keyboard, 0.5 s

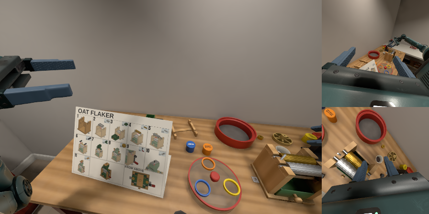R 529 314 293, -4 79 61, 58 -48 66, 48. L -190 83 239, 90 7 44, 43 12 -90, 110. Base. Camera 1436, 0 56 83, 100 0 0

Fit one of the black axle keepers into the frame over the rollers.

B 1 0 1.8
